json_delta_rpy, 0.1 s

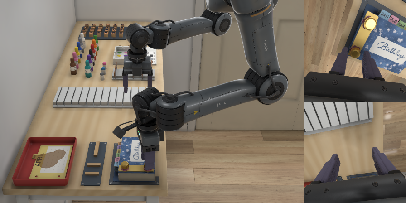R 296 -84 123, 0 0 -100, -100 0 0, 75. L 252 258 75, 0 -1 -100, 23 -97 1, 36. Base. Camera 232 1183 872, 1 -84 -54, -100 -1 1

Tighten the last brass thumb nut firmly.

{"left": {"position": {"x": 3.7, "y": -0.1, "z": 10.1}, "rotation": {"roll": 0.2, "pitch": 0.0, "yaw": 12.0}, "grip": 0.43}}
